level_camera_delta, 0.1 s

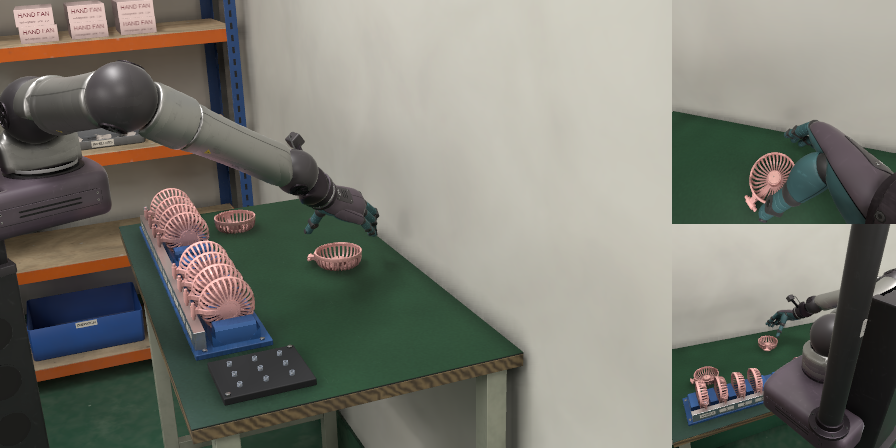R -25 534 1550, -19 79 58, 95 1 31, 96, tips 15 -12 123, 22 105 124, 4 107 125, -13 106 122, -28 105 102. Base. Camera 1408, -2 32 95, 100 5 0

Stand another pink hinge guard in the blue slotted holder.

R501519497519524505500t500500500i500500500m500501500r500500500l500500500 B500500500
